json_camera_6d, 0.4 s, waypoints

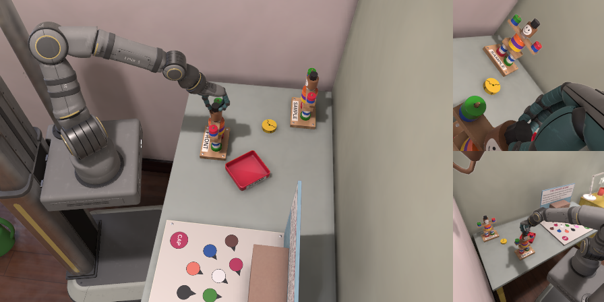R -34 -138 1301, 1 57 82, 100 -4 2, 20, tips 11 22 104, 18 56 105, 3 54 105. Base. Camera 1961, -1 -56 -83
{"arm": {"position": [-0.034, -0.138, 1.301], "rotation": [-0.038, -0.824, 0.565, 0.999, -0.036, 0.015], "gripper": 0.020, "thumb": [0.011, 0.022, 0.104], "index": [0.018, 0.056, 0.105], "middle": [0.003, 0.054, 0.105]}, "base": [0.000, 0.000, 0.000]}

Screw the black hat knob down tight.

{"arm": {"position": [-0.033, -0.139, 1.300], "rotation": [0.099, -0.822, 0.561, 0.995, 0.081, -0.058], "gripper": 0.005, "thumb": [0.014, 0.026, 0.104], "index": [0.018, 0.053, 0.105], "middle": [0.003, 0.052, 0.105]}, "base": [0.000, 0.001, 0.000]}
